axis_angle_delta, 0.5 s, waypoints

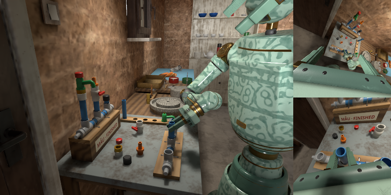R 473 -48 869, 82 -9 -56, -11 -99 0, 25. L 434 237 1285, 48 -48 -73, -32 -87 36, 110. Base. Camera 728 627 1242, -21 -93 -31, -98 22 -1

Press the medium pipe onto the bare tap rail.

right position: 0.0 0.0 -0.2; rotation: 0.04 0.82 0.57 1.4; gripper: 1.5
left position: 0.2 -0.1 0.0; rotation: 0.35 0.03 0.94 0.1
base: 0.0 0.0 0.0
